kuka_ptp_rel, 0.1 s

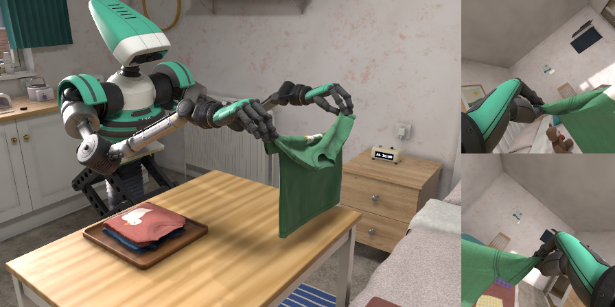R joints 79 23 -34 69 8 -34 34, 833 -196 329, 82 4 -57, 57 3 82, 0, tips 14 42 124, 22 50 126, 6 46 123, -12 47 122, -28 49 109. L joints 75 19 -32 70 2 -35 37, 832 178 305, 81 -4 -58, -58 0 -81, 0, tips 12 -41 124, 22 -50 126, 6 -53 126, -12 -47 122, -28 -49 109. Torso joints 171. Base. Camera 1342 -932 604, -61 72 -33, 77 64 -2

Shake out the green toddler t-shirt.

R: PTP_REL {A1 -1.09, A2 0.29, A3 0.24, A4 1.11, A5 -0.62, A6 -0.13, A7 0.48}
L: PTP_REL {A1 -0.71, A2 0.96, A3 -0.88, A4 1.19, A5 -0.50, A6 -0.14, A7 1.60}
